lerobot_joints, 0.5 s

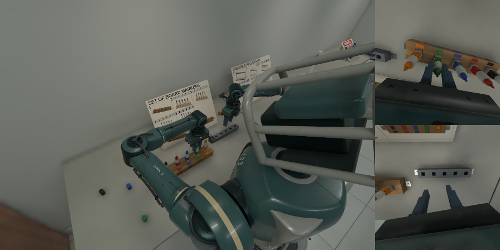R joints 97 54 -102 109 -88 82 -139, 441 -240 142, 1 0 -100, 23 -97 0, 42. L joints 89 16 -98 99 88 -82 -94, 406 2 106, -1 0 -100, -4 100 0, 21. Torso joints 390. Base. Camera -17 331 811, 59 -38 -71, -54 -84 0
{"right_j1.pos": 97.5, "right_j2.pos": 54.0, "right_j3.pos": -102.3, "right_j4.pos": 108.5, "right_j5.pos": -88.4, "right_j6.pos": 82.4, "right_j7.pos": -139.1, "right_grip.pos": 38, "left_j1.pos": 89.1, "left_j2.pos": 15.8, "left_j3.pos": -98.2, "left_j4.pos": 99.0, "left_j5.pos": 88.2, "left_j6.pos": -82.0, "left_j7.pos": -94.1, "left_grip.pos": 19, "t1.pos": 390.2, "forward.pos": 0.0, "left.pos": 0.0, "turn_left.pos": 0.0}

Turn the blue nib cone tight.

{"right_j1.pos": 97.7, "right_j2.pos": 53.9, "right_j3.pos": -102.2, "right_j4.pos": 108.5, "right_j5.pos": -88.2, "right_j6.pos": 82.7, "right_j7.pos": -139.2, "right_grip.pos": 38, "left_j1.pos": 90.0, "left_j2.pos": 15.8, "left_j3.pos": -99.0, "left_j4.pos": 98.9, "left_j5.pos": 89.1, "left_j6.pos": -81.3, "left_j7.pos": -154.9, "left_grip.pos": 17, "t1.pos": 387.6, "forward.pos": -0.1, "left.pos": 0.0, "turn_left.pos": 0.0}
